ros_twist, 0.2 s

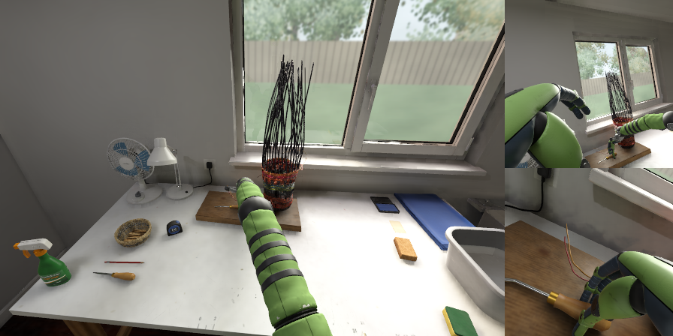R 824 -632 54, 11 9 -99, 67 -74 1, 28, tips 16 21 147, 23 65 144, 6 64 144. L 666 150 559, -15 -72 -68, -42 67 -61, 118, tips 15 27 141, 23 -110 144, 6 -110 144. Head -40 29. Camera 43 -58 839, 67 -56 -49, -64 -77 0

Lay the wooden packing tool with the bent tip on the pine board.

right_twist: {linear: {x: 0.002, y: 0.000, z: 0.003}, angular: {x: 0.00, y: 0.00, z: 0.00}}
right_gripper: {position: 0.033}
right_thumb: {thumb_x: 0.000, thumb_y: -0.021, thumb_z: 0.000}
right_index: {index_x: 0.000, index_y: 0.023, index_z: 0.001}
right_middle: {middle_x: 0.000, middle_y: 0.022, middle_z: -0.002}
left_twist: {linear: {x: 0.000, y: 0.000, z: 0.000}, angular: {x: 0.00, y: 0.00, z: 0.00}}
left_gripper: {position: 0.118}
left_thumb: {thumb_x: 0.000, thumb_y: 0.000, thumb_z: 0.000}
left_index: {index_x: 0.000, index_y: 0.000, index_z: 0.000}
left_middle: {middle_x: 0.000, middle_y: 0.000, middle_z: 0.000}
head: {pan: 0.00, tilt: 0.00}
